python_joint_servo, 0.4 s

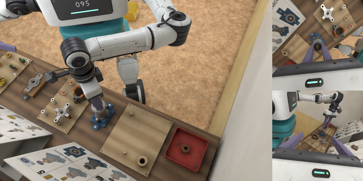R joints -21 59 53 118 -42 91 -57, 304 -285 224, 20 91 -36, 98 -17 11, 128. L joints 96 10 -81 84 -85 102 4, 451 0 118, 0 1 -100, -94 -33 0, 32. Torso joints 255. Camera 842 119 788, -53 3 -85, 14 99 -6
right.servo_j([-0.367, 1.035, 0.930, 2.068, -0.730, 1.582, -0.994])
right.gripper.move(0.128)
left.servo_j([1.683, 0.180, -1.406, 1.472, -1.476, 1.772, 0.074])
left.gripper.move(0.032)
torso.move(0.255)

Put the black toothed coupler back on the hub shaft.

right.servo_j([-0.369, 1.031, 0.928, 2.068, -0.733, 1.583, -0.998])
left.servo_j([1.695, 0.188, -1.427, 1.478, -1.457, 1.744, -0.819])
left.gripper.move(0.000)
torso.move(0.256)
